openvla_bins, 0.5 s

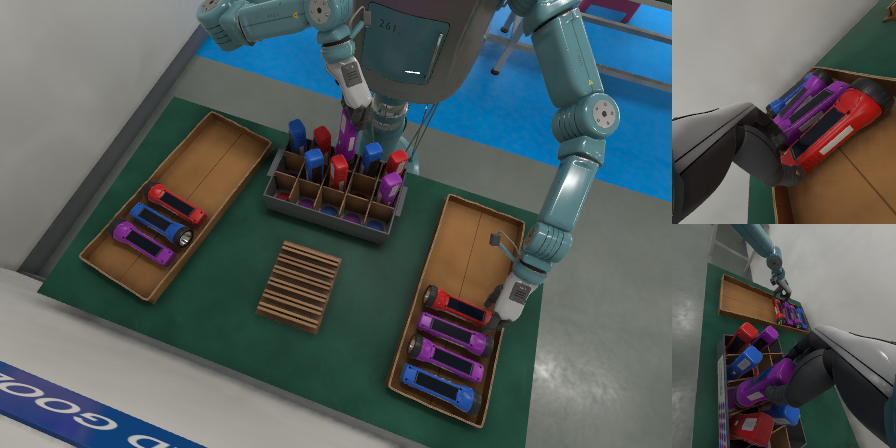R 37 -236 755, -6 35 94, 46 84 -28, 22, tips 15 21 124, 16 72 125, 6 45 63. L 359 217 803, -13 54 83, 36 -75 55, 30, tips 15 -16 124, 15 -78 125, 6 -43 74. Base. Camera 1642, 5 -38 -93

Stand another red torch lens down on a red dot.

128 128 128 128 128 128 19 129 127 128 128 128 128 128 128 127 127 134 143 128 128 128 80 128 128 128 128 128 128 128 128 128 128 128 128
